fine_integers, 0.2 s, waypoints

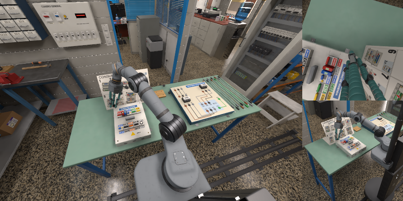R 618 272 102, -20 36 -91, 54 82 20, 30. Base. Camera 16 145 737, 65 -21 -73, -30 -95 0
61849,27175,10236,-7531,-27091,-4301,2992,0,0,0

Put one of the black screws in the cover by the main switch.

61914,27158,9507,-7559,-27199,-4186,1729,-2,59,1
